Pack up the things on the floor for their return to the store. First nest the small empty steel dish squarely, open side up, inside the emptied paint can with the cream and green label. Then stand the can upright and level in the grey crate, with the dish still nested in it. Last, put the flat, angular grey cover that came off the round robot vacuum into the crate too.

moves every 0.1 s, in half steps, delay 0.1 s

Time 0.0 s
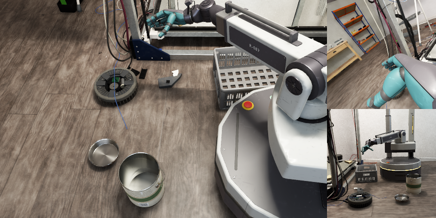C552 R472689499418535454453504588093t515490622i521603619m504605623r487605619l472601598e539670477

hold
R498504499
R498514499e500514500
R500530500e500530500
R500542500e500542500
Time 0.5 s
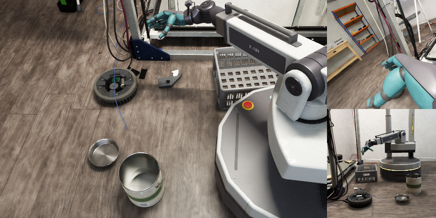C552 R472691499418534454453504588093t515490622i521603619m504605623r487605619l472601598e539671477

R498552499e500550500
R498552499e499548502
R499548502e501546503
R499544502e500544500
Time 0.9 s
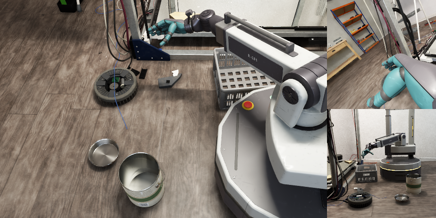C552 R472702499418534454453504588093t515490622i521603619m504605623r487605619l472601598e539681477

R498540499e498540499
R498540499e499542497
R500544500e500544500
R500546500e500546500
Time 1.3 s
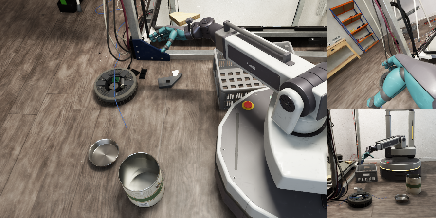C552 R471711499418534454453504588093t515490622i521603619m504605623r487605619l472601598e539690477

R500546500e500546500
R500544500e500544500
R500536500e500536500
R498524499e500524500
